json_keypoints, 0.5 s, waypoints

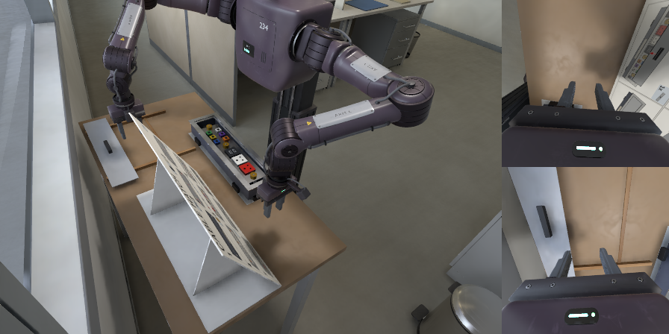R 529 -213 100, 0 0 -100, -100 10 0, 54. L 348 368 94, 0 0 -100, 100 0 0, 38. Base. Camera 815 759 830, -49 -53 -69, -77 63 6
{"right": {"points": [529.0, -213.5, 219.7, 565.7, -216.8, 99.6, 491.5, -209.7, 99.8]}, "left": {"points": [348.8, 368.1, 213.7, 377.3, 367.9, 93.7, 319.6, 367.9, 93.8]}, "base": [0.0, 0.0, 0.000]}

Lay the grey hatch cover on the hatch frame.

{"right": {"points": [607.9, -284.1, 190.7, 645.2, -287.3, 70.7, 571.1, -280.3, 70.6]}, "left": {"points": [348.8, 367.7, 213.7, 377.4, 367.6, 93.6, 319.6, 367.6, 93.7]}, "base": [-0.2, -0.1, 0.000]}
